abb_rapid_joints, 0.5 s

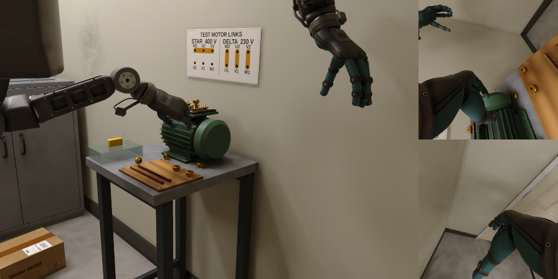R joints 106 -6 -127 50 -76 100 -40, 629 -67 277, 3 3 -100, -7 -100 -3, 96, tips 15 -12 123, 21 106 124, 4 106 125, -13 107 122. L joints -27 20 15 132 28 -51 -64, 442 371 134, 55 47 -69, -66 75 0, 22, tips 15 -21 125, 15 -73 126, 6 -43 74, -10 -40 66. Torso joints 359. Base. Camera 31 -580 370, 46 85 -26, 88 -47 2
T_ROB_R: MoveAbsJ [105.9,-5.9,-126.8,49.6,-75.7,99.9,-39.6], vmax, fine, tool0;
T_ROB_R: g_MoveTo 96.0;
T_ROB_R: Set_thumb [14.9,-12.0,123.1];
T_ROB_R: Set_index [21.1,105.6,124.2];
T_ROB_R: Set_middle [3.9,106.3,125.3];
T_ROB_R: Set_ring [-12.6,106.7,121.6];
T_ROB_L: MoveAbsJ [-26.6,19.6,15.4,131.9,28.4,-50.9,-63.6], vmax, fine, tool0;
T_ROB_L: g_MoveTo 22.2;
T_ROB_L: Set_thumb [14.7,-20.7,124.7];
T_ROB_L: Set_index [15.2,-72.7,125.7];
T_ROB_L: Set_middle [6.4,-43.2,74.0];
T_ROB_L: Set_ring [-9.7,-39.9,65.6];
Set_torso [358.7];
Set_base [0.0,0.0,0.0];

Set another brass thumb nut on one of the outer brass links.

T_ROB_R: MoveAbsJ [105.8,-6.0,-126.8,49.5,-75.7,99.8,-39.5], vmax, fine, tool0;
T_ROB_L: MoveAbsJ [-32.8,6.1,2.7,125.9,-10.2,-35.8,-43.8], vmax, fine, tool0;
T_ROB_L: Set_thumb [14.7,-20.8,124.8];
T_ROB_L: Set_index [15.2,-72.4,125.8];
T_ROB_L: Set_middle [6.3,-43.2,74.2];
T_ROB_L: Set_ring [-9.9,-40.7,64.9];
Set_torso [359.6];
